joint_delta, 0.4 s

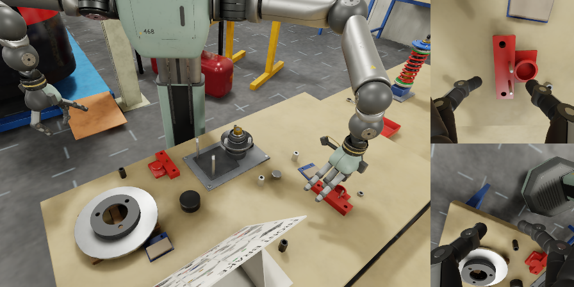R joints 123 71 -126 133 -80 4 -6, 375 -341 192, 0 -1 -100, -91 42 0, 41, tips 0 -30 145, 23 102 129, 0 29 146, -23 103 129. L joints 99 65 -124 75 -67 10 41, 503 556 85, -2 1 -100, -50 86 1, 60, tips 0 42 146, 23 -103 129, 0 -36 147, -23 -103 129. Torso joints 798. Base. Camera 1016 174 707, -74 0 -67, -1 100 1

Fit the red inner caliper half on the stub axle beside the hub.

R500500500500500500500499t500500500i500500500m500500500r500499500 L482490506462510512529494t500494500i500500501m500501500r500499500 B500500500
